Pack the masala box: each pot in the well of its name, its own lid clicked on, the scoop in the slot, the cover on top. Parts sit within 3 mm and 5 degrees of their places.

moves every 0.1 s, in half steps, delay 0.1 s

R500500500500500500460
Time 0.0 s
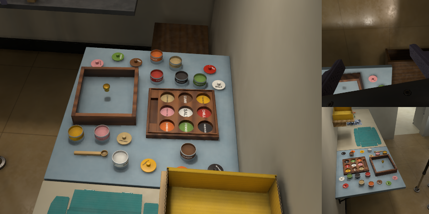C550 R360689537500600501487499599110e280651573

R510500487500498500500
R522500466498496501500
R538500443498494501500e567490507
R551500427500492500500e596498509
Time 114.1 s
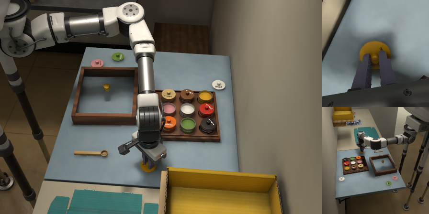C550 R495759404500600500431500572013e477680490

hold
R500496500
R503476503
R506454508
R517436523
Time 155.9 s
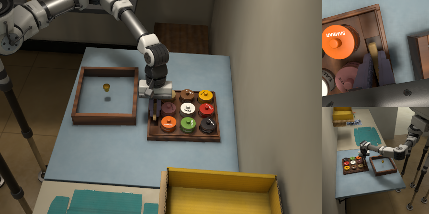C550 R499752451500597476400500501011e442679534

R500508500
hold
hold
hold
R500502500500500500510
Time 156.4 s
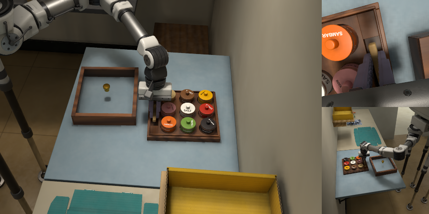C550 R498754451500597477400500500011e442679533

R500502500500500500508
hold
hold
hold
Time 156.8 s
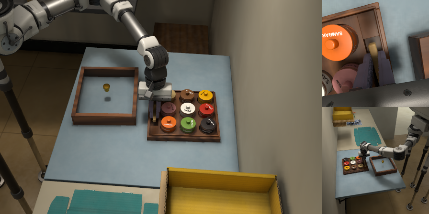C550 R499754451500597477400500500017e443679533

hold
R500486500
R500460500
R500454500
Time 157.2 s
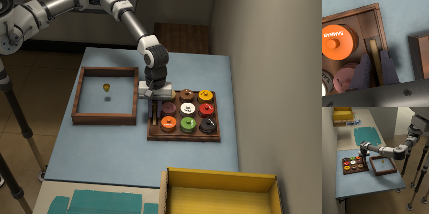C550 R499752451500597477400500500019e442679533

R500476500
hold
hold
R500500500
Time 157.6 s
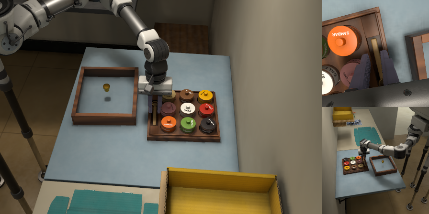C550 R499747451500597477400500500019e442676534

R492490506500500500523
R477474512500502500500
R460466522502510499500
R442472532506524499500
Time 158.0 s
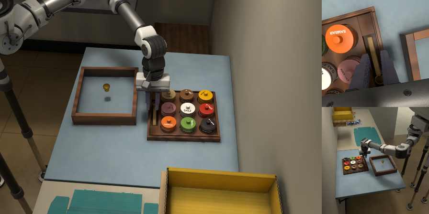C550 R495743453500597477400500502019e440674535

R432484539511534500500
R428492541511538500500
R429496543510538498500
R429498543512536497500
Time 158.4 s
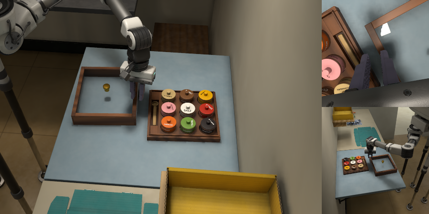C550 R481740461496599484404500526024e432670542

R428500541512536497500
R430500540511538495500
R431502542511538495500
R433504541509536496500
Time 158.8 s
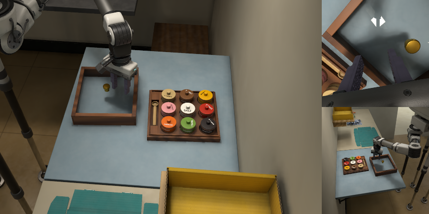C550 R466740470497600494415501552042e421666548

R441504535506530495500
R457506526506522495500
R475506513505514498500
R489504505502506499500
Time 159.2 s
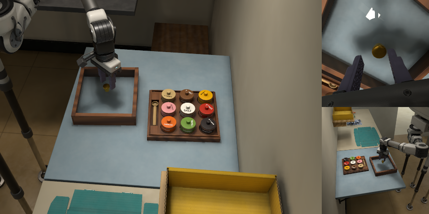C550 R454741477500600500427500568042e410664553

hold
R500500500
hold
R500508500
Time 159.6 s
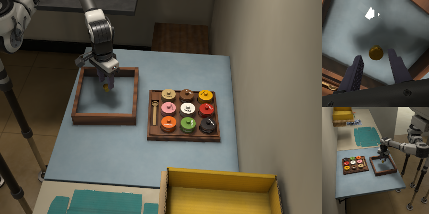C550 R454741477500600500428500569042e409664554

R502520504
R502528504
R501530502
R500524500
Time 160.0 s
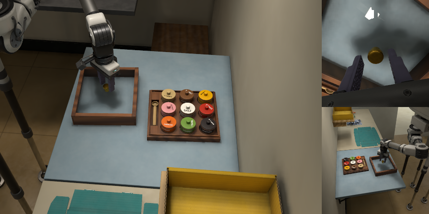C550 R454746478500600500428500569042e410665554

R500512500
hold
hold
R500500500500500500473
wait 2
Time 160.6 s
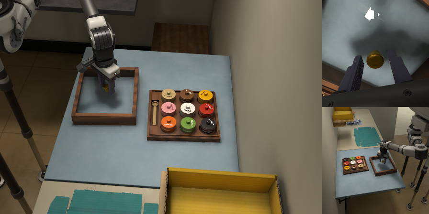C550 R454748478500600500428500569042e410667554

hold
hold
hold
R502496499
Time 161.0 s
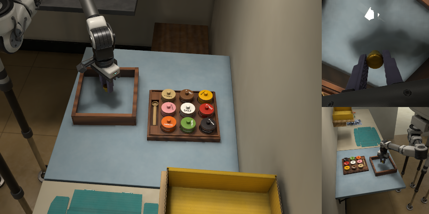C550 R454748478500600500428500569025e410667554

R504474498
R508450499500498500500
R516438497500484500500
R525434493500470500500
